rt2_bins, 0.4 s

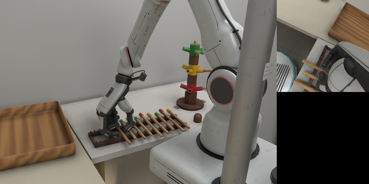R 457 72 14, -26 -19 -95, 25 93 -26, 5, tips 24 48 155, 25 86 157, 9 62 105, -14 57 94, -30 55 84. Base. Camera -327 658 617, 70 -59 -40, -64 -77 2

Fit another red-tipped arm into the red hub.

0 128 128 127 128 128 128 251 128 130 128 129 126 128 128 128 128 128 128 128 128 128 128 128 128 128
